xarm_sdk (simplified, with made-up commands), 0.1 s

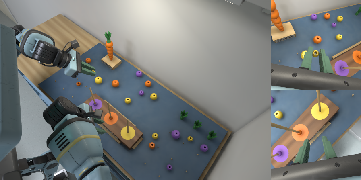R 468 -54 99, 46 -10 -88, -24 -97 -1, 32. L 533 196 135, 69 -20 -70, -27 -96 1, 17. Base. Camera 449 -342 774, 27 47 -84, 88 -47 3
right.set_servo_cartesian([468.1, -53.6, 99.0, -179.4, -28.1, -14.0])
right.set_gripper_position(248)
left.set_servo_cartesian([532.5, 195.7, 135.2, 179.2, -46.0, -15.2])
left.set_gripper_position(134)
base.move(0.0, 0.0, 0.0)

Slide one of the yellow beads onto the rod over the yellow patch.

right.set_servo_cartesian([487.4, -100.4, 107.0, -179.4, -28.1, -18.5])
left.set_servo_cartesian([538.0, 150.6, 155.2, 179.2, -46.0, -14.2])
left.set_gripper_position(123)
base.move(0.0, -0.1, 0.0)
